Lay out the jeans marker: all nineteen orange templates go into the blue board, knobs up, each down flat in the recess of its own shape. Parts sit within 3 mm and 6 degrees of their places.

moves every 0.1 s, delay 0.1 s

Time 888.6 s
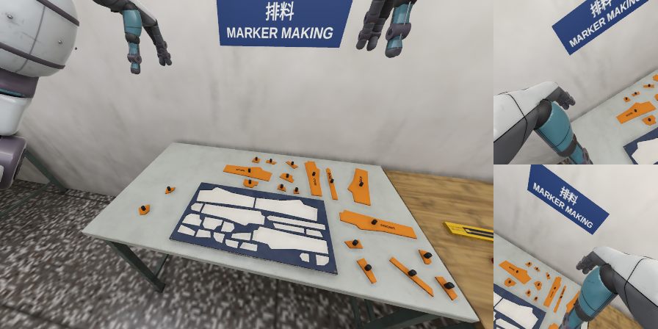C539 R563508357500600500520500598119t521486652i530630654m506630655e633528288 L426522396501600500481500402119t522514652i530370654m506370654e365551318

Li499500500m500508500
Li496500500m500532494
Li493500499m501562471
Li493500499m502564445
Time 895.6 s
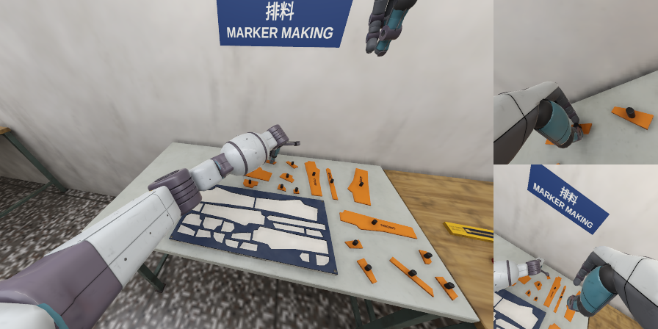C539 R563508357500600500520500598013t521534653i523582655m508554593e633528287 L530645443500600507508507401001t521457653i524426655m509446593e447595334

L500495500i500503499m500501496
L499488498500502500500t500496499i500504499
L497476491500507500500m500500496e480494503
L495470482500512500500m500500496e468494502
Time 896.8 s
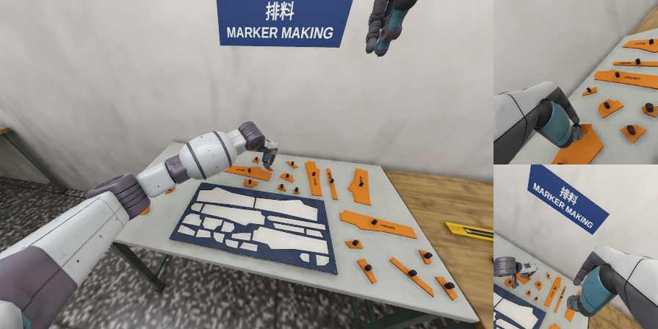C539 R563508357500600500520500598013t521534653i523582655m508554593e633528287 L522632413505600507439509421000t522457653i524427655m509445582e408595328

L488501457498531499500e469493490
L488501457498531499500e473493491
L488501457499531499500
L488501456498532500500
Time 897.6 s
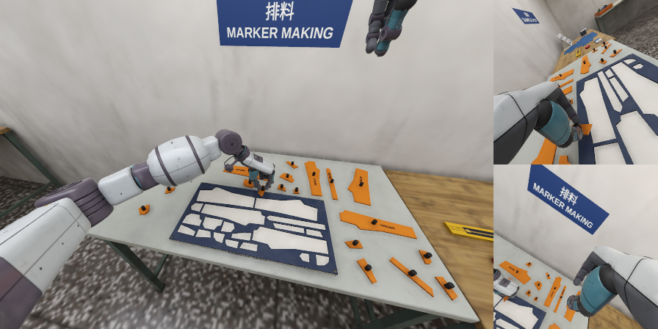C539 R563508357500600500520500598013t521534653i523582655m508554593e633528287 L513632375508600501400508500000t521457653i524427655m509445581e388593320

L489501456499531501500e499499500
L489501456498531501500e502498502
L490500456498532501500e504500503
L490500456499532501500e506501503
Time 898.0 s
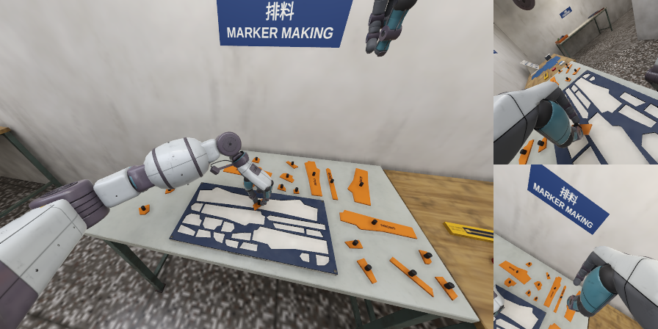C539 R563508357500600500520500598013t521534653i523582655m508554593e633528287 L508632356507600498410507543000t521457653i524427655m509445581e386593319

L490500456499531501500e507501503
L489500456498531501500e508501504
L489501456498531501500e510502505
L490501459499530501500t501495499e511502505
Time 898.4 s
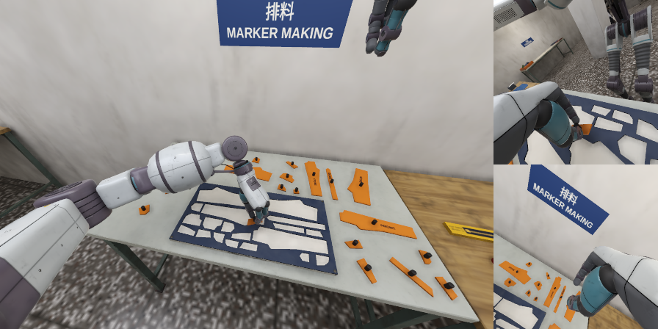C539 R563508357500600500520500598013t521534653i523582655m508554593e633528287 L503632338505600495439507579000t521457653i524427655m509445581e388593320

L492502466499524501500
L495506474499518501500
L497513485499511501500
L499518494
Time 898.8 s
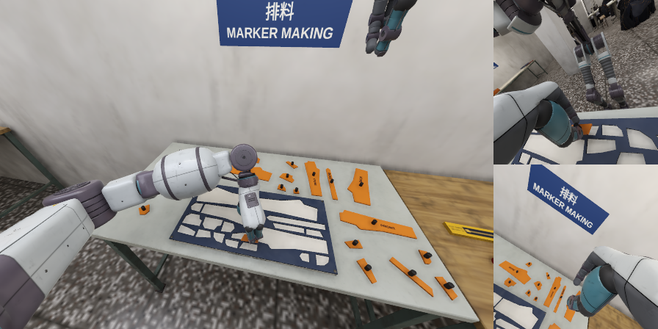C539 R563508357500600500520500598013t521534653i523582655m508554593e633528287 L499634323503600494470507595000t522457653i524427655m509445581e391594321

L500515498
L500509499500500501500
L500504500
hold
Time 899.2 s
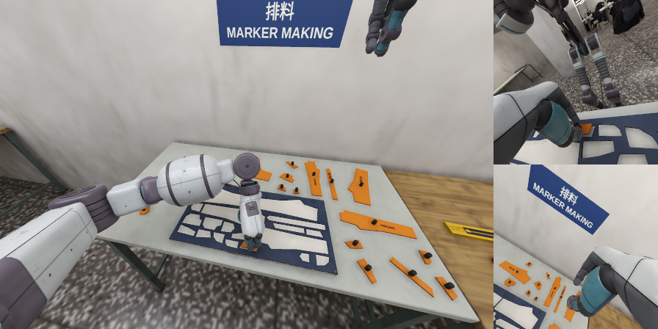C539 R563508357500600500520500598013t521534653i523582655m508554593e633528287 L499640321501600493474507596000t522457653i524427655m509445581e392597320

hold
hold
L499501502499500500500
L498502502498499499500
L499502501
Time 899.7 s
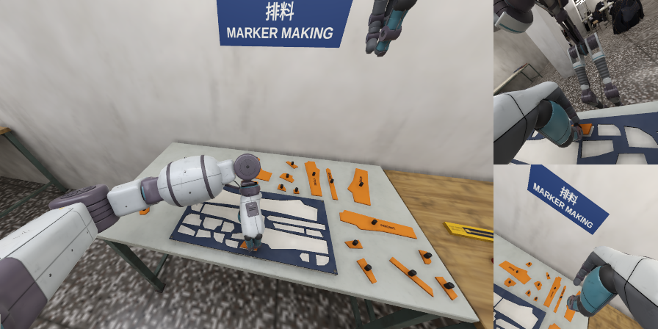C539 R563508357500600500520500598013t521534653i523582655m508554593e633528287 L499640322501600493474507596000t522457653i524427655m509445581e392597320

L499502500499499500500
L500503500
L500504500
L500503500
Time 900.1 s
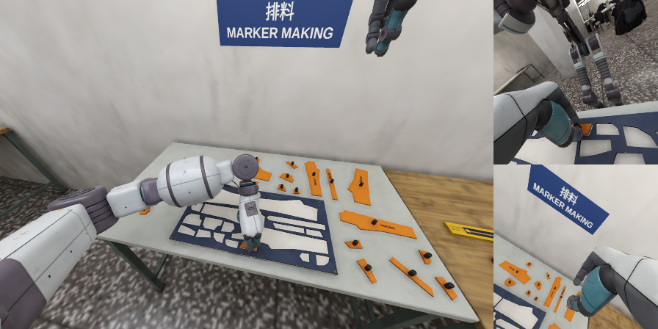C539 R563508357500600500520500598013t521534653i523582655m508554593e633528287 L499641322502600491472509596000t522457653i524427655m509445581e391598320

L500503500
hold
hold
L500500500t501496499i500504499
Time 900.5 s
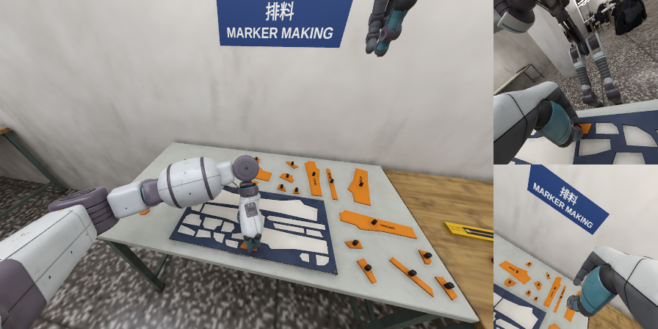C539 R563508357500600500520500598013t521534653i523582655m508554593e633528287 L499642322502600491472509596000t522457653i524427655m509445581e391598319

Lt500499500i500501500
Lt500501500i500499500
L500500500
Lt500501500i500499500
Lt500501500i500499500
Lt500503500i499497500
Lt500507500i499494500m500500503
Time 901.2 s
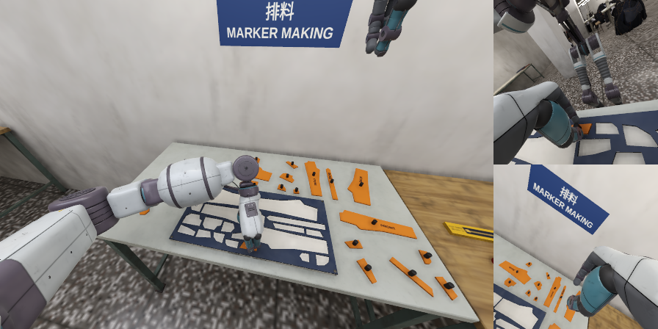C539 R563508357500600500520500598013t521534653i523582655m508554593e633528287 L499642322502600491472509596003t521458653i524425655m509445581e391598319

Li499494500m500502505
Lm500502506
Lm500502505
Lm500501504
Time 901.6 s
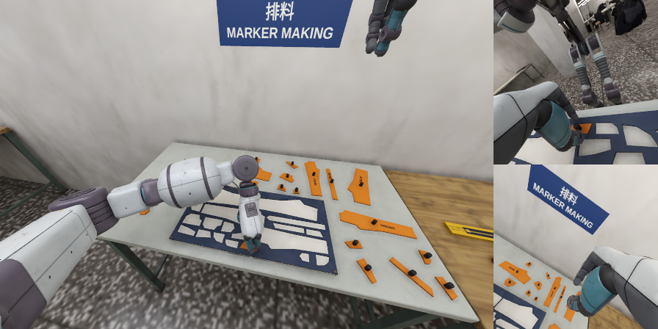C539 R563508357500600500520500598013t521534653i523582655m508554593e633528287 L499642322502600491472509596011t521465653i523419655m509447586e391598319

L500497500m500500503
L500492501m500500503
L503484506500499500500m500499502
L508475515500496500500m500499502e506487510
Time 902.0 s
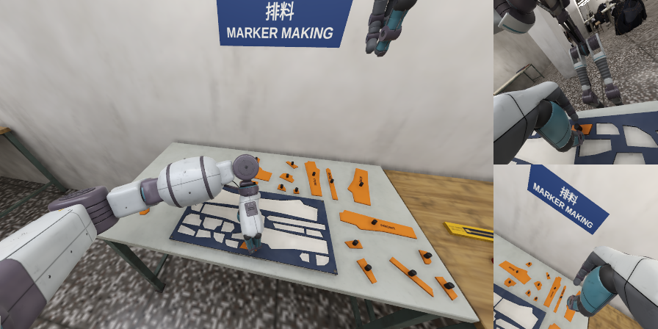C539 R563508357500600500520500598013t521534653i523582655m508554593e633528287 L499641322502600491472509596012t521465653i523419655m509447590e391598320

L515475527500493500500e512486514
L521484538500490500500m500499502e518491514
L526494544500488500500e523496513
L527498548501487500500e525496512
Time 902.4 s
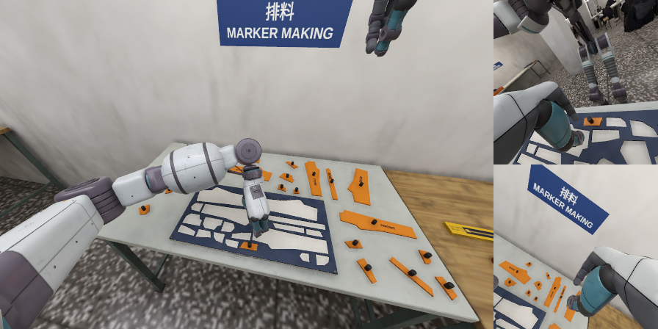C539 R563508357500600500520500598013t521534653i523582655m508554593e633528287 L503632330502600491465509593012t521465653i523419655m509447592e397593325

L528500549501486500500e526496512
L528500549501486500500e527496512
L527500549501486500500e528495511
L527500550502487499500e529494511
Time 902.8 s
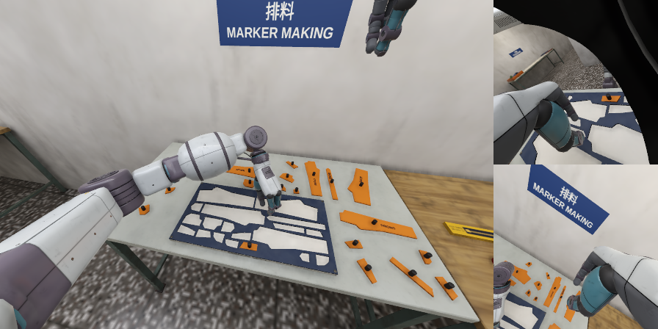C539 R563508357500600500520500598013t521534653i523582655m508554593e633528287 L516631353504600491446509583012t521465653i523419655m509446593e408591330

L528500550502487499500e531493511
L528501549502486500500e533493510
L528500549502486500500e534491510
L528500549502486500500e536489510
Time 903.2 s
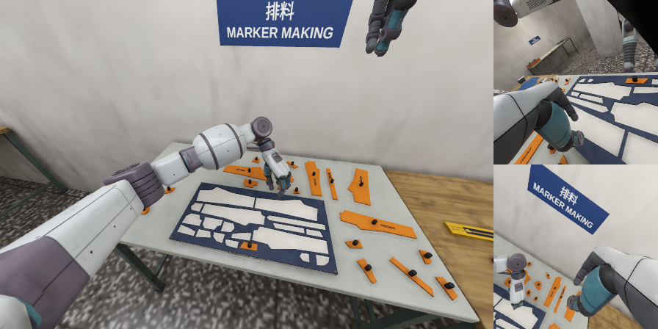C539 R563508357500600500520500598013t521534653i523582655m508554593e633528287 L528631374505600492430509571012t521465653i523419655m509446593e422589335

L528501549502486500500e539488509
L528500549502486500500e542485508
L526503547502487500500e543485506
L524506544502488500500e545485504
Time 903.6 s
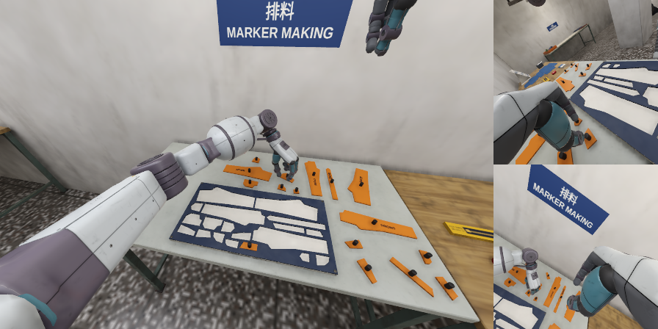C539 R563508357500600500520500598013t521534653i523582655m508554593e633528287 L539631396506600493417509556012t521465653i523419655m509446593e440583339

L520511535502490500500
L513516522502494500500
L506517512502497500500
L502512505
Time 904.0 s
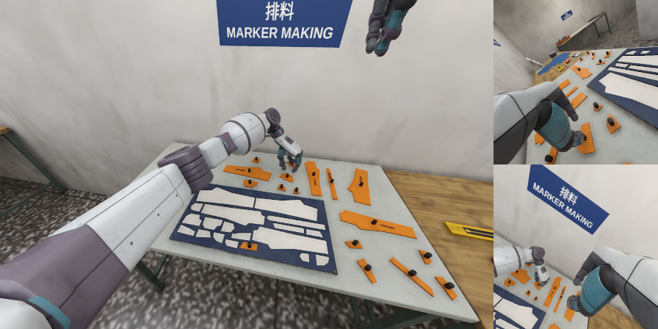C539 R563508357500600500520500598013t521534653i523582655m508554593e633528287 L547635410507600494411509544012t521465653i523419655m509446593e458578340

L500506502
hold
hold
hold
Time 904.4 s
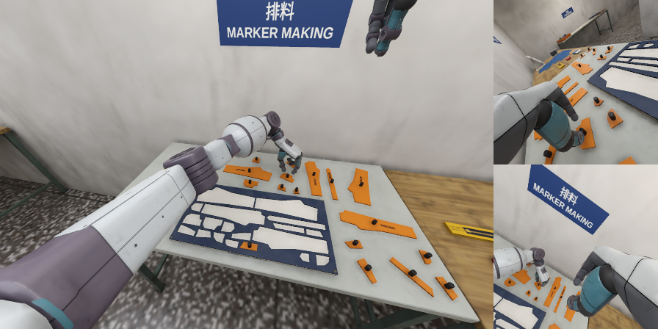C539 R563508357500600500520500598013t521534653i523582655m508554593e633528287 L548638412507600496410508543012t521465653i523419655m509446593e460579339

L500504500
L500508500501500500500t500498500i500504500
L501512500t500495500i501507500
L501514500t500495500i501507500
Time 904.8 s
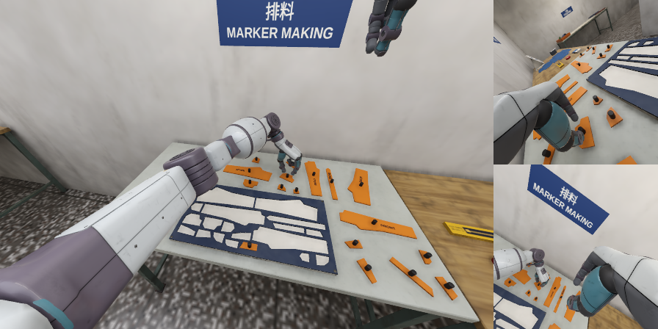C539 R563508357500600500520500598013t521534653i523582655m508554593e633528287 L548640412507600497410508543011t521464653i523420655m509446593e460580339

L500512500t500495500i501507500
L500508500t500495500i501507500
Lt500496500i501507500
Lt500499500i500504499
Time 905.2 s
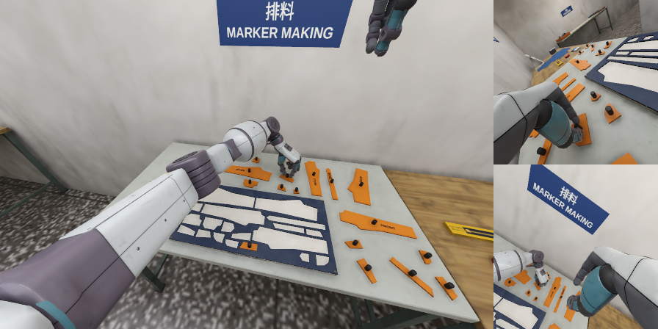C539 R563508357500600500520500598013t521534653i523582655m508554593e633528287 L548645412507600497410508543002t521459654i524428656m509446593e462581338

L500501500t501495498i501506497m500500498
Lt501494498i501507497m500501496
Lt501492498i502508498
Li501508498m500500496
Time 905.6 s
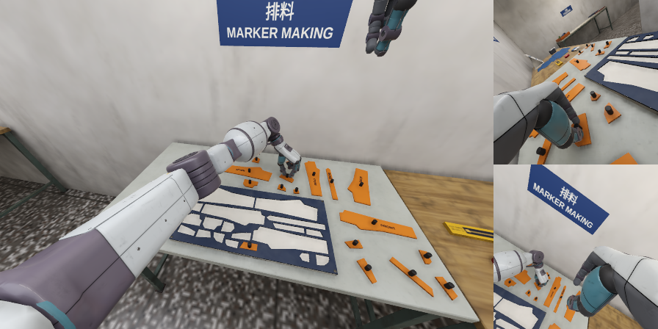C539 R563508357500600500520500598013t521534653i523582655m508554593e633528287 L548645412507600497410508543001t521459653i524429655m509446591e462581338

L500499500m500500496
L500496499
L498490499m500500496
L491479495500499500500
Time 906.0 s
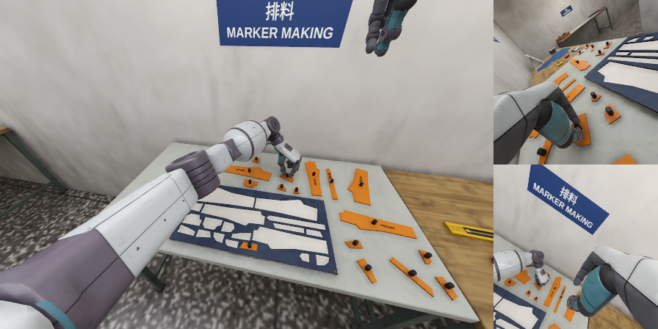C539 R563508357500600500520500598013t521534653i523582655m508554593e633528287 L548644412507600497410508543000t521459653i524429655m509447586e461581338

L482470490500497500500m500500496e455500505
L469474483499496500500e438505502
L460482477499495499500m500499498e430511496
L454493473499495499500e427516489
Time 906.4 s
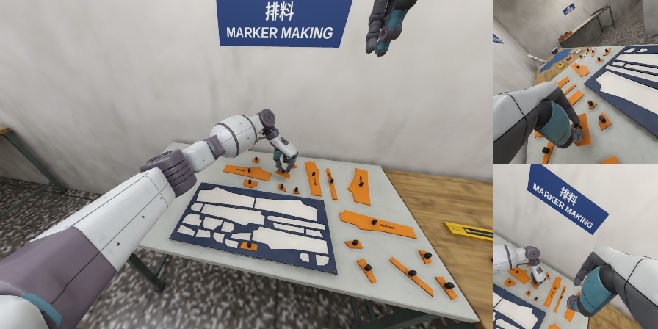C539 R563508357500600500520500598013t521534653i523582655m508554593e633528287 L539633406507600498408507539001t521459653i524429655m509446582e444582340

L453497472499495499500e430513485
L452501471499494499500e434512482
L452500471499494500500e437509479
L451500471498494500500e440506477
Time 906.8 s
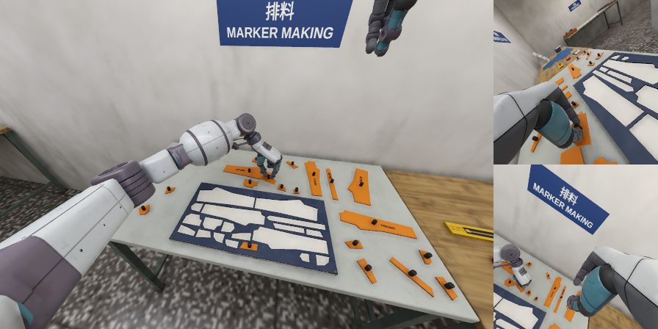C539 R563508357500600500520500598013t521534653i523582655m508554593e633528287 L519632394507600499405507531001t521459653i524429655m509445582e414587334

L452501471498494499500e442504475
L451501472499494499500e444500473
L451501472499495500500
L452500472499495500500
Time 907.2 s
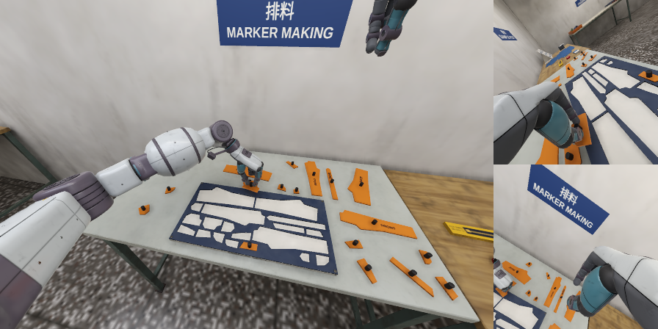C539 R563508357500600500520500598013t521534653i523582655m508554593e633528287 L499632382508600499403508523001t521459653i524429655m509445582e389589323

L453501471499494500500
L452501472499494500500
L452500472499494500500e452485463
L452500472499495500500e454481462
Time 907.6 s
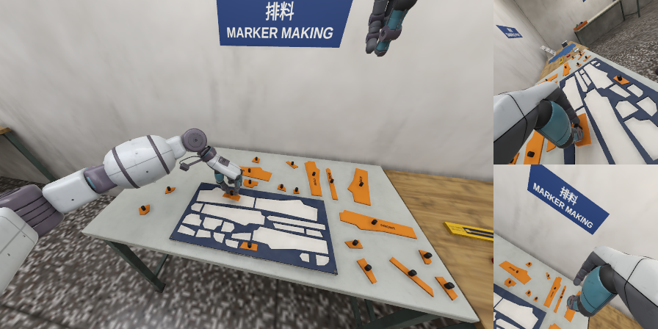C539 R563508357500600500520500598013t521534653i523582655m508554593e633528287 L479632369508600500401508514001t521459653i524429655m509445582e367586308

L452500472499495500500e456479460
L452501472499494500500e459477458
L453501472499494500500e462473457
L457504474499495500500
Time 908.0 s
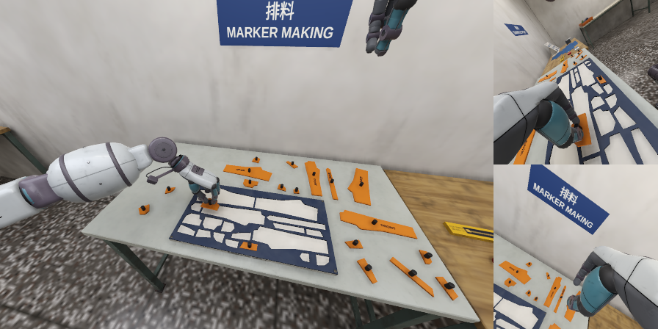C539 R563508357500600500520500598013t521534653i523582655m508554593e633528287 L458632357508600500400508506001t521459653i524429655m509445582e348577290

L462508477499496500500
L473514484499497500500
L485517491
L495515496
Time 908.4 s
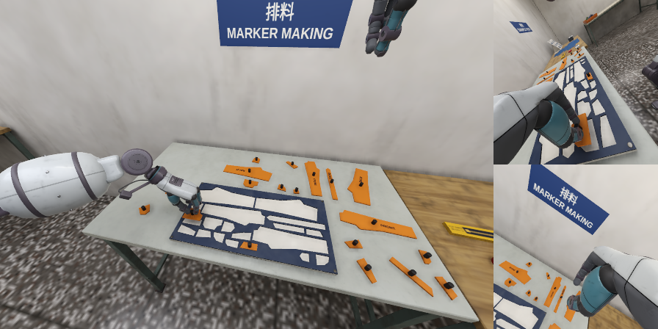C539 R563508357500600500520500598013t521534653i523582655m508554593e633528288 L444636348508600500400508500001t521459653i524430655m509445582e336567276

L499509499
hold
hold
hold
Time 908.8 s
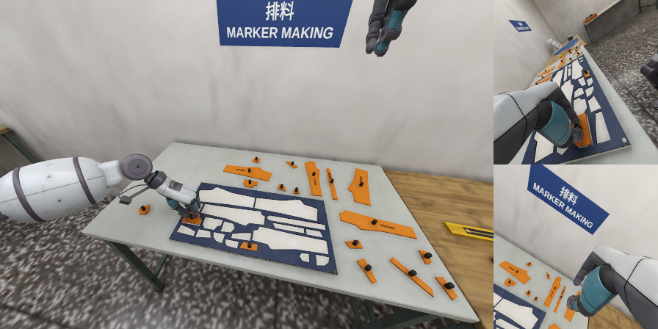C539 R563508357500600500520500598013t521534653i523582655m508554593e633528287 L444640347508600500400508500001t521459653i524430655m509445582e336568274

L500501500500499501500
L500503500500499502500
L500504500
L500504500
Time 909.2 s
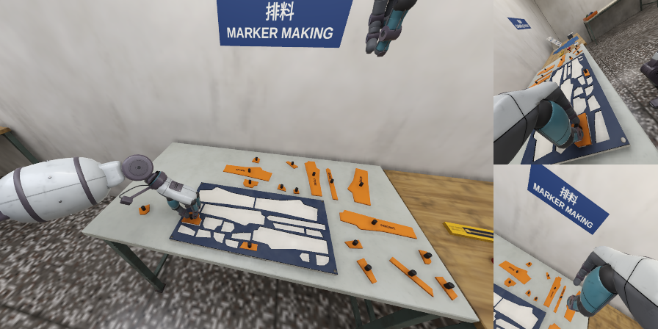C539 R563508357500600500520500598013t521534653i523582655m508554593e633528287 L444640348506600500400506499001t521459653i524430655m509445582e336568275

L500504500
L500503500
L500502500
hold
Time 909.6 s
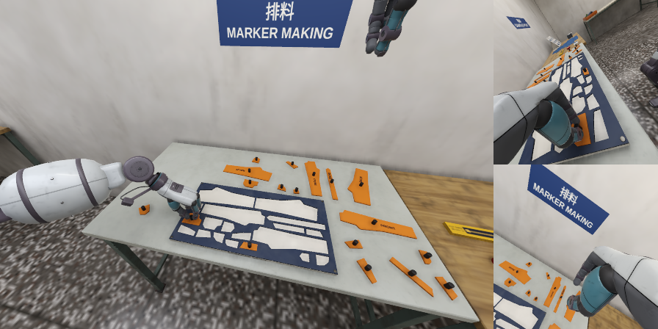C539 R563508357500600500520500598013t521534653i523582655m508554593e633528287 L444642348506600500400506499002t521459653i524429656m509445582e336568275

hold
Lt501496499i501504499
L500500500t500499500i500499500
Lt500501500
Lt500501500
Lt500501500i500499500
Lt500501500
Lt500505500i499495500m500500501
Lt500508499i498491499m500501505
Lt500506499i499492499m500501506
Lt500502500m500499505
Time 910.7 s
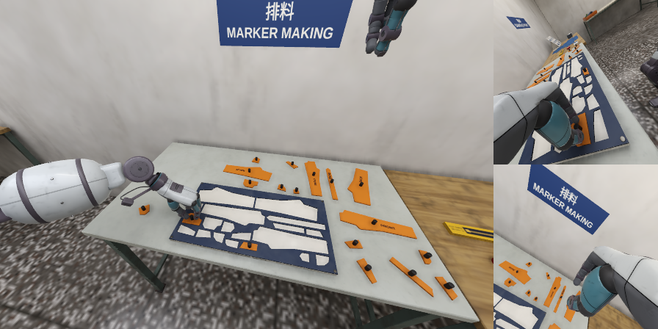C539 R563508357500600500520500598013t521534653i523582655m508554593e633528287 L444642348506600500400506499009t521464653i523424655m509446583e336568275

Lm500498505
L500497500t501498500m500500503
L500493500m500500503
L500486500t500499500m499500502
